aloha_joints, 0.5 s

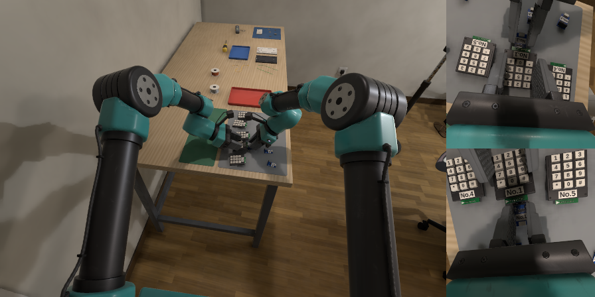R joints -11 58 78 18 44 83, 701 -35 830, -3 54 -84, 100 8 1, 19. L joints -2 58 80 57 49 56, 692 33 841, 10 -86 -50, -99 -11 -1, 39. Camera 49 10 1500, 67 9 -74, 13 -99 0
[-0.042, 1.010, 1.400, 0.989, 0.855, 0.974, 0.41, -0.187, 1.016, 1.369, 0.316, 0.775, 1.447, 0.20]

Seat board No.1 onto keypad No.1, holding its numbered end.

[-0.047, 1.012, 1.399, 0.985, 0.844, 0.972, 0.01, -0.187, 1.016, 1.369, 0.317, 0.775, 1.446, 0.00]
